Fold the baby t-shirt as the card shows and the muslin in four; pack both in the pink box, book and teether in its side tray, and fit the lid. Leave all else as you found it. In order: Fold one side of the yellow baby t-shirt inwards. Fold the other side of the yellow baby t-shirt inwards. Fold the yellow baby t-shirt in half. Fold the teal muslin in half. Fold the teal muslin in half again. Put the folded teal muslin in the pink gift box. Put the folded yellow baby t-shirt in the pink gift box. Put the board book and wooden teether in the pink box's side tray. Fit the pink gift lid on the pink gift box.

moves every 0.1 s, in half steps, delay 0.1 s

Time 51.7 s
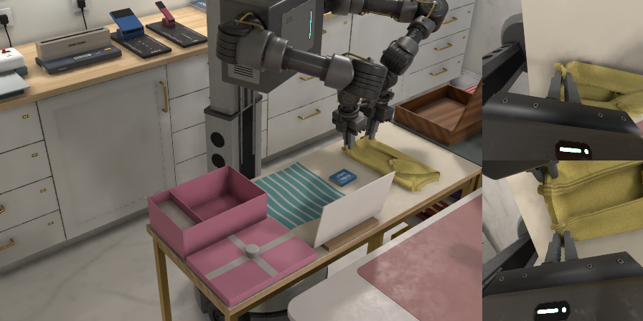C532 R592753675511599511560502420009e584662611 L612753690486599492559502419008e661657733

R514464483503500503500 L514464483504500502500
R516462479504500502500 L517464480503500503500
R520462475504498502500 L520460475503502503500
R522462471505498503500 L522462471504502505500
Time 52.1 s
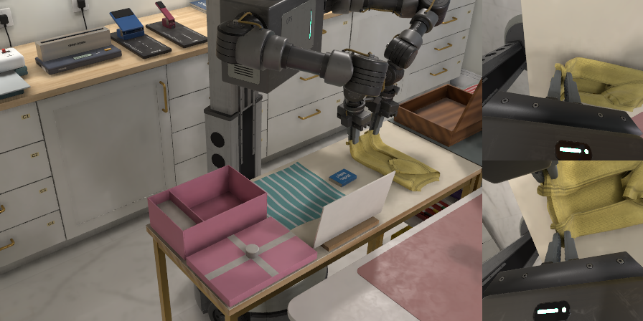C532 R595746672510599513560505420009e583656606 L614746687485599494559505419008e661650732

R525464468 L524464466
R527466467503500503500e487466466 L528466465504500502500e496462480
R530470464503500503500e485468468 L530468464504500502500
R531472463505500503500e483474465 L531472460504500502500
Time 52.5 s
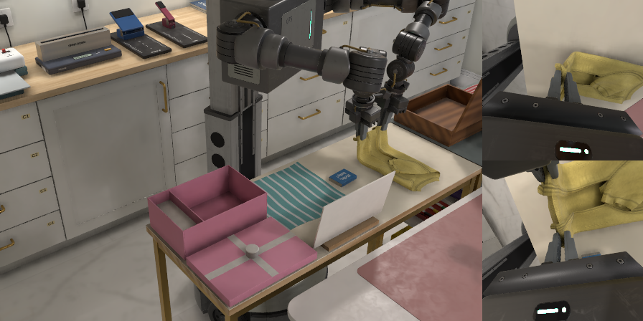C532 R599739665508598516560508421009e581650599 L619739680482598497558508419008e660643729

R531476460 L533476459504500502500
R533480459503500503500 L533478459504500505500
R533484456503498503500 L533484459504502505500
R536486456505498503500 L536488459
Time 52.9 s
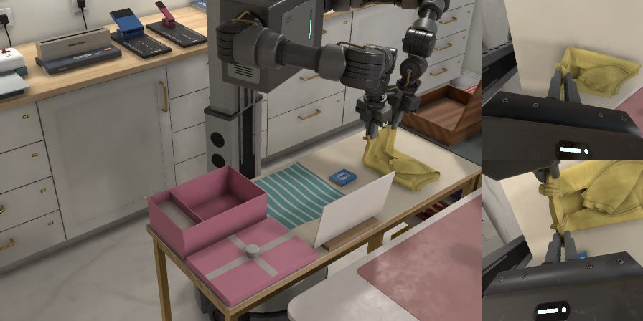C532 R606734657506598518560511421009e577646593 L625734672480598500558512419008e659638724

R534492457 L534492457504500502500
R533496456503500503500 L534496457504500502500
R533500456503500503500 L534500457504500502500
R534504457504500502500 L534504457504500502500
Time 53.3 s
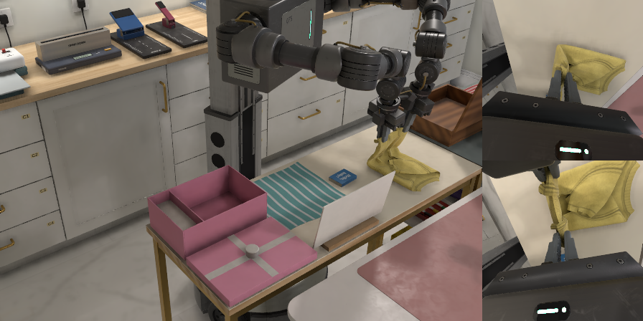C532 R613732649503598521561515422009e575644589 L633732663478598503557515419008e656637717

R533510461504500502500 L533508459504500502500
R530514461503500503500 L531514460503502503500
R530516461503500503500 L531518463503502503500
R530520464504500502500e504506502 L530520464504500502500
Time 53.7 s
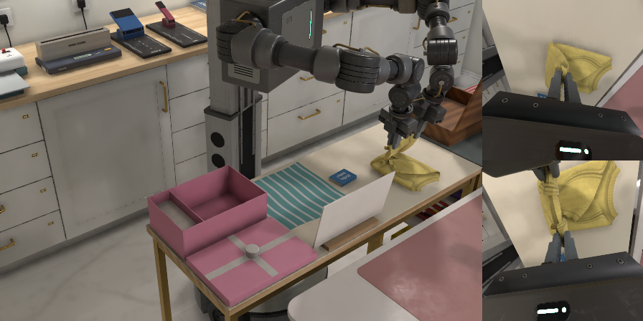C532 R619733640501597524560518422009e573645587 L639733655476597506556518419008e652639707

R528524468504500502500 L527524467504500502500
R524526469504498502500 L524528469504500502500
R521530472503498503500 L522530473
R519530476503500503500 L519530476503500500500
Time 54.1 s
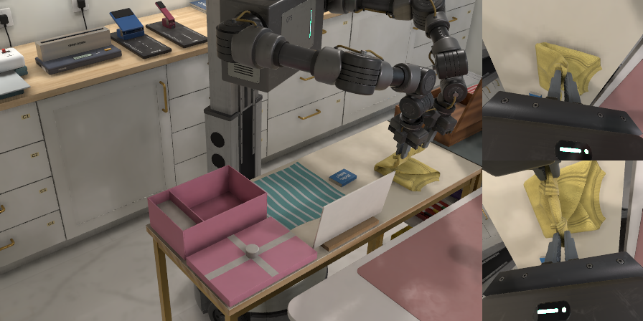C532 R625738633499596527561522423009e574647588 L645738648474596509555522420008e646643696

R516530481503500503500 L517530480501502502500
R514528485 L513530484503502503500
R510528487503500500500 L511528488504500502500
R507524489503500500500 L508524491
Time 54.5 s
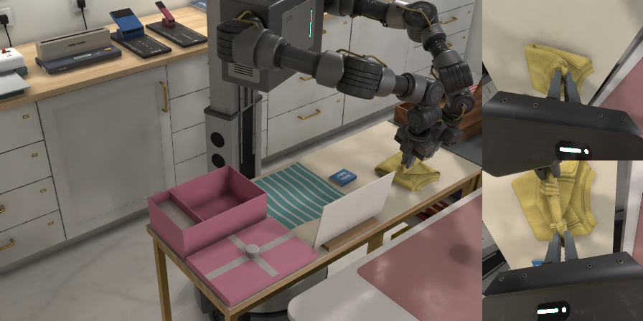C532 R628744629497596529560524424009e576652591 L648744644473596510554524420008e639650687

R505520493 L506520492
R505518496501500502500 L505518496501500502500
R503516497 L503516497
R503512497501500502500 L503512497
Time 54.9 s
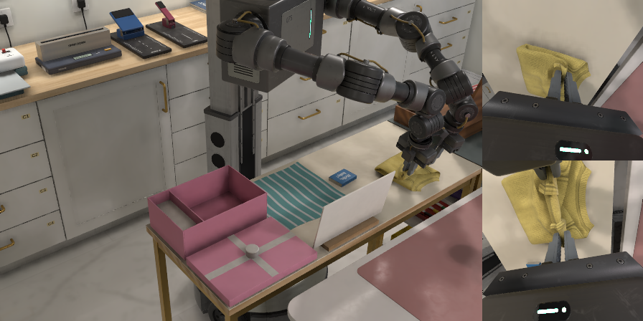C532 R629749627497595530560526425009e577655593 L649749642472595512554526420008e634655682

L500508497
R499502498
hold
R500500500
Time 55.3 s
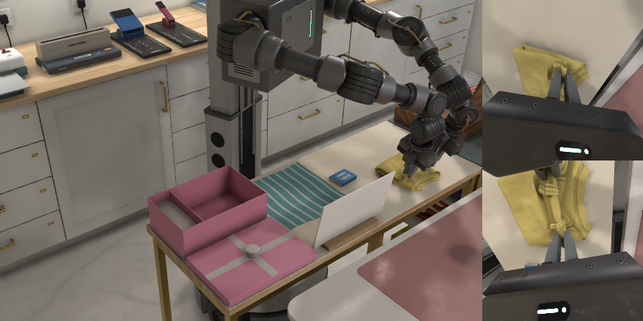C532 R630750627496595531560527425009e577656594 L650750642472595512554527420008e632658680

hold
hold
R500500500500500500527 L500498500500500500528
hold
hold
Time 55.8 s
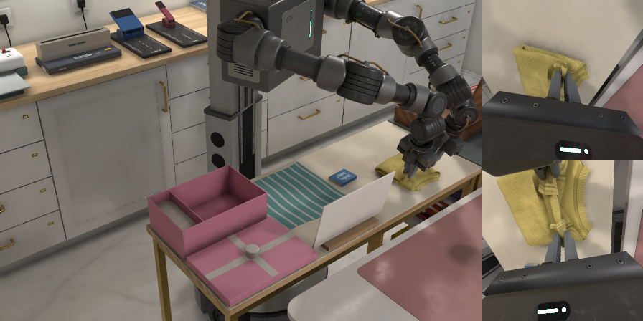C532 R630750627496595531560527425009e577656594 L650750642472595512554527420008e632658680

hold
hold
hold
hold
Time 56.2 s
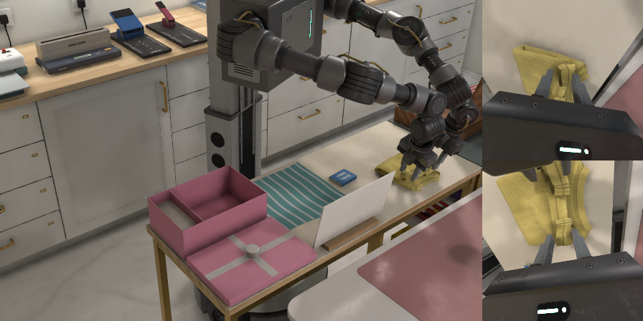C532 R630750627496595531560527425036e577656594 L650750642472595512554527420036e632657680

hold
L502500499
R502498499496500498500 L503500497499500498500
R503496495495500497500 L503498495496500495500
R506494492493500495500 L506496492493500495500
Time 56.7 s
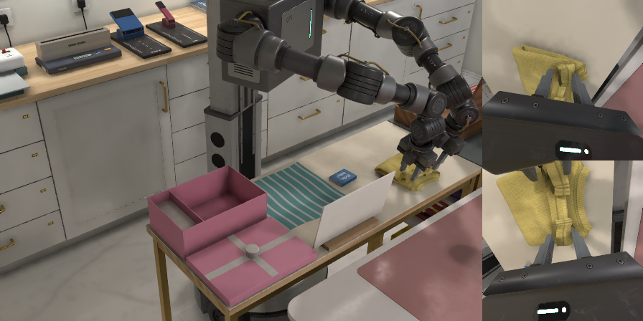C532 R630750626496595530560526425036e577656594 L650750641472595512554526420036e632658680

R511494488492502494500 L509494489491500492500
R513494484489502491500 L511496485489498491500
R513496481488502489500 L513494481488498492500
R516498479487502490500 L516496476488498492500
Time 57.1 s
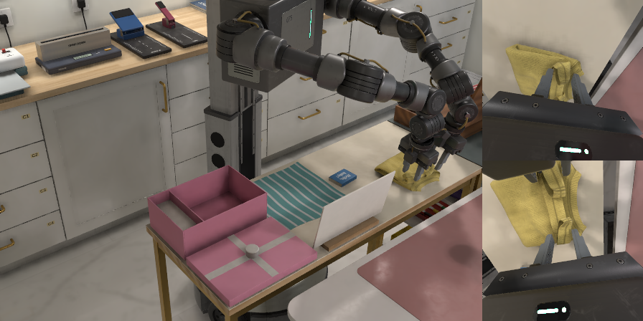C532 R632749624501597524561519423036e577655593 L652749639477597506556519419036e636655684

R519498476487502490500 L519496473487498490500
R520498475487502490500 L520498475487498490500
R516498479488502492500 L519498479487498490500
R513496484489502491500 L513498484489496491500
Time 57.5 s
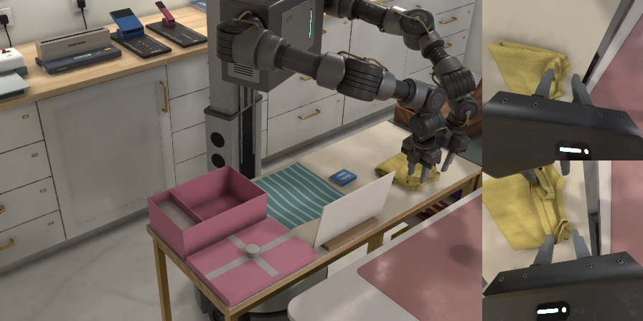C532 R635749619508599515560508421036e577653592 L655749634483598497558508419036e638654687

R507490489489502491500 L508492488489496491500
R501482492491502492500 L505484493491498492500
R496472493492502494500e497474487 L500472494490500495500
R493462492492502494500 L497460497490500495500
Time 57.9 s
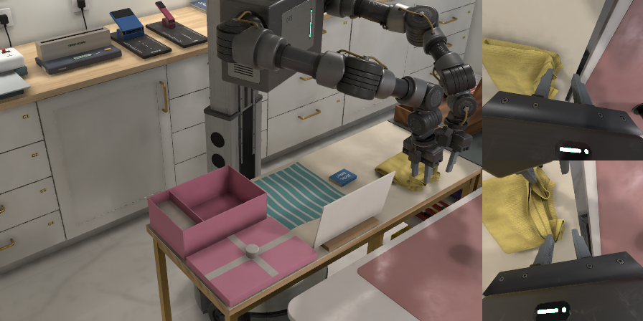C532 R637747617513599508560498420036e576651591 L657747631489599490560499420036e642652691

R491456492493502495500 L496454498493498495500
R489454493493502495500 L497452497493498495500
R492460494495500497500 L496462495e510466512
R492470494496500498500 L497468497497500497500e508472509
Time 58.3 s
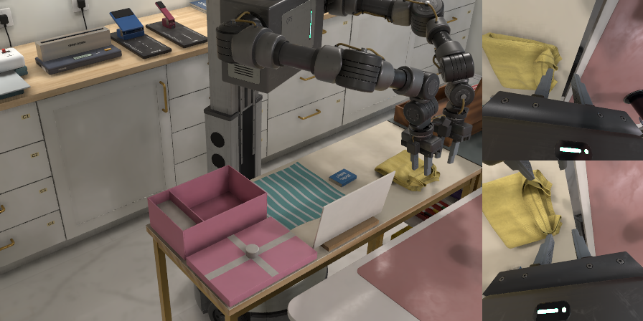C532 R635739615517598503558492419036e574645588 L657739631492598484560492420036e647646697

R495482497 L497480500499500498500e507482508
hold
R500498500
hold
